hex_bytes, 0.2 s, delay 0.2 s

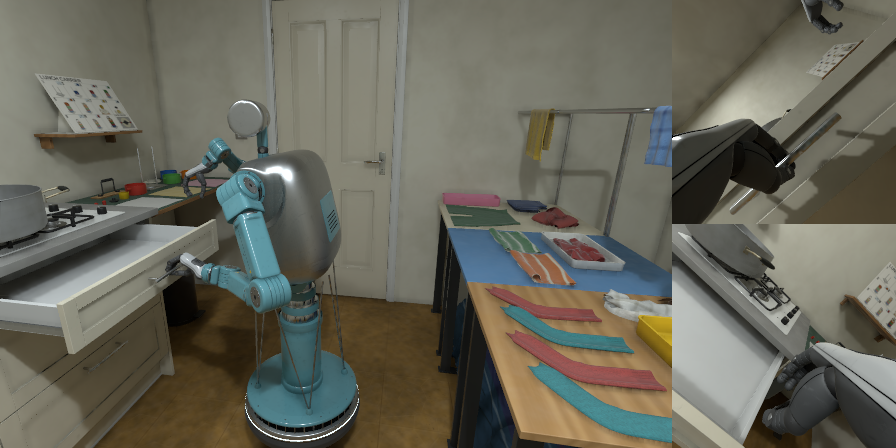R -583 320 1486, -8 100 1, -98 -9 19, 40, tips 15 19 124, 21 74 125, 4 75 125. L -566 526 1164, -85 51 17, 50 86 -9, 0, tips 15 -46 122, 20 -54 125, 4 -50 123. Base. Camera 1322, 0 29 96, 100 0 0

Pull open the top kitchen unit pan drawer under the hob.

8008008008008008009578008008008008008008008008007F684A796800800800FFE8008008008008008007FB7F180C800800800
